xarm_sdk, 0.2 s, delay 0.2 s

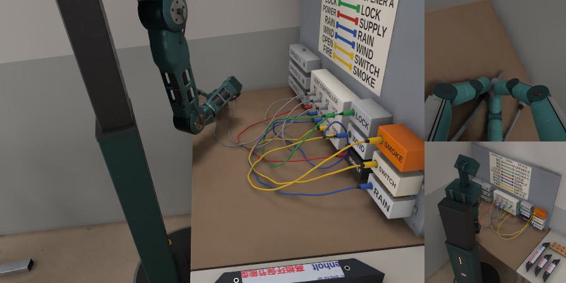R 310 367 19, 24 83 -50, 90 0 43, 10, tips 0 -16 152, 7 4 150, -13 8 152. Base. Camera -55 -872 605, 21 83 -52, 94 -31 -11
arm.set_servo_cartesian([310.4, 366.9, 18.9, 139.0, -48.7, 123.1])
arm.set_gripper_position(58)
arm.move_thumb(0.0, -16.1, 152.2)
arm.move_index(7.2, 4.2, 149.9)
arm.move_middle(-13.5, 7.8, 152.1)
base.move(0.0, 0.0, 0.0)

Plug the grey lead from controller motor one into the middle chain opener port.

arm.set_servo_cartesian([314.2, 363.8, 32.9, 139.1, -48.5, 121.2])
arm.set_gripper_position(0)
arm.move_thumb(0.0, -12.8, 151.0)
arm.move_index(7.8, 4.1, 150.0)
arm.move_middle(-9.4, 5.7, 150.1)
base.move(0.2, 0.0, 0.0)
